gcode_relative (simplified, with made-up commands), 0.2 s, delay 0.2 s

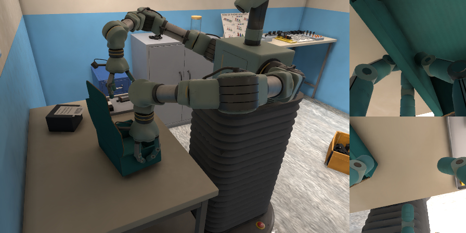R 523 -212 167, 3 4 -100, -74 -67 -5, 83, tips 0 -53 147, 41 24 147, -41 24 147. L 530 129 65, 3 -1 -100, 15 -99 1, 11, tips 0 18 148, 8 -6 148, -11 -7 146. Base. Camera 726 757 602, -38 -78 -50, -91 42 3

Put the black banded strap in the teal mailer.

T1 G91 G1 X3.2 Y-38.8 Z-6.5 A0.3 B0.1 C-9.1 S76.9
T1 M100 (thumb) 0.0 1.8 0.0
T1 M100 (index) 3.1 2.0 0.1
T1 M100 (middle) -3.2 1.9 0.1
T2 G91 G1 X0.0 Y0.6 Z0.1 A0.0 B0.1 C-0.7 S0.0
T2 M100 (thumb) 0.0 -6.9 -3.9
T2 M100 (index) -8.6 5.0 -6.9
T2 M100 (middle) 8.8 4.9 -6.2
